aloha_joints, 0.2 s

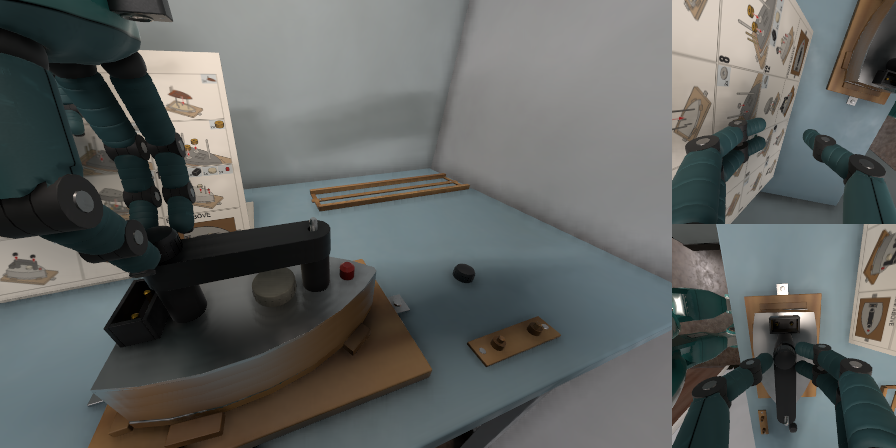R joints 112 24 -83 103 -80 79 -90, 328 87 149, 0 0 -100, 98 18 0, 24, tips 0 -21 145, 12 20 147, -12 20 147. L joints 106 71 -88 101 -75 83 -109, 476 242 192, 0 0 -100, -93 -36 -1, 40, tips 0 30 146, 12 -27 146, -12 -28 147. Torso joints 473. Base. Head -8 32. Camera 196 -13 226, 84 -12 -53, -14 -99 0
[1.846, 1.243, -1.535, 1.764, -1.314, 1.442, -1.895, 0.32, 0.000, 0.030, 0.146, 0.012, -0.027, 0.146, -0.012, -0.028, 0.147, 1.955, 0.421, -1.446, 1.796, -1.391, 1.377, -1.565, 0.19, 0.000, -0.021, 0.145, 0.012, 0.020, 0.147, -0.012, 0.020, 0.147, 0.473, 0.000, 0.000, 0.000, -0.140, 0.557]

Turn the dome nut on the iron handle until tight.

[1.850, 1.246, -1.533, 1.767, -1.314, 1.444, -1.893, 0.32, 0.000, 0.030, 0.145, 0.012, -0.028, 0.146, -0.012, -0.028, 0.147, 1.936, 0.422, -1.420, 1.802, -1.409, 1.405, -2.002, 0.18, 0.000, -0.021, 0.145, 0.012, 0.020, 0.147, -0.012, 0.020, 0.147, 0.472, 0.000, 0.000, 0.000, -0.141, 0.556]
